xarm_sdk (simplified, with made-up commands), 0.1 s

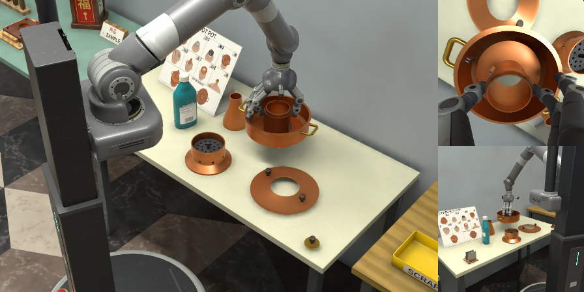R 640 150 179, 0 1 -100, -89 46 1, 87, tips 0 -60 176, 30 94 176, 0 50 178, -30 95 176. Base. Camera -274 -1460 1546, 31 71 -64, 92 -40 0
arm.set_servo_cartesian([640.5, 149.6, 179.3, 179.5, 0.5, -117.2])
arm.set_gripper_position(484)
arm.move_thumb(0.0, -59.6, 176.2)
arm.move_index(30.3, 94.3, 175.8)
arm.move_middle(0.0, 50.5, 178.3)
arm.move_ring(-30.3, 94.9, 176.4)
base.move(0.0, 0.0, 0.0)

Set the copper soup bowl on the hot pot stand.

arm.set_servo_cartesian([589.3, 159.8, 193.3, 179.0, -0.1, -115.7])
arm.set_gripper_position(400)
arm.move_thumb(0.0, -36.6, 174.1)
arm.move_middle(0.0, 16.5, 171.3)
arm.move_ring(-30.3, 94.4, 176.7)
base.move(-0.1, 0.0, 0.0)
